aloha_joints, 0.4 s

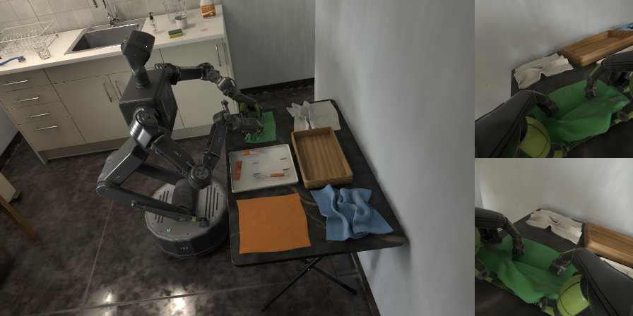R joints 50 33 -60 120 28 -75 76, 474 -22 22, 9 38 -92, 99 4 11, 48, tips 18 17 124, 25 80 126, 7 80 126, -10 40 65, -22 40 57. L joints 54 48 -64 122 37 -64 76, 475 86 22, 8 -39 -92, -99 5 -10, 54, tips 18 -14 124, 25 -82 126, 6 -83 125, -10 -40 64, -22 -39 56. Torso joints 254. Base. Camera 547 -1335 1029, -10 74 -66, 99 0 -15
[0.939, 0.830, -1.121, 2.134, 0.637, -1.114, 1.328, 0.56, 0.018, -0.014, 0.124, 0.025, -0.082, 0.126, 0.006, -0.083, 0.125, -0.010, -0.040, 0.064, -0.022, -0.039, 0.056, 0.866, 0.575, -1.055, 2.091, 0.489, -1.306, 1.324, 0.50, 0.018, 0.017, 0.124, 0.025, 0.080, 0.126, 0.007, 0.080, 0.126, -0.010, 0.040, 0.065, -0.022, 0.040, 0.057, 0.254, 0.000, 0.000, 0.000]

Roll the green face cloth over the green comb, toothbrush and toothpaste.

[0.930, 0.828, -1.127, 2.133, 0.623, -1.113, 1.331, 0.73, 0.013, -0.001, 0.124, 0.024, -0.085, 0.125, 0.006, -0.086, 0.126, -0.010, -0.040, 0.065, -0.021, -0.039, 0.058, 0.860, 0.575, -1.061, 2.089, 0.479, -1.303, 1.325, 0.65, 0.013, 0.006, 0.124, 0.024, 0.083, 0.125, 0.007, 0.081, 0.125, -0.010, 0.040, 0.066, -0.021, 0.039, 0.059, 0.254, 0.000, 0.000, 0.000]
